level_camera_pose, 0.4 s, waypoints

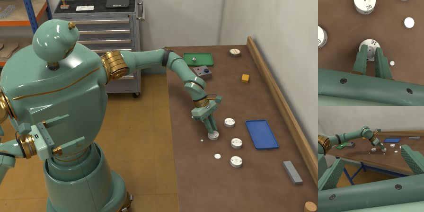R -271 665 663, 82 7 57, 57 -1 -82, 110. L 222 941 933, 39 84 -38, -71 0 -71, 15. Camera 980, -1 65 76, 100 1 0
R432666416582507557557499418110 L556735483539584462429500429015

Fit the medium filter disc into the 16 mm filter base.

L557736482539584461429500430011
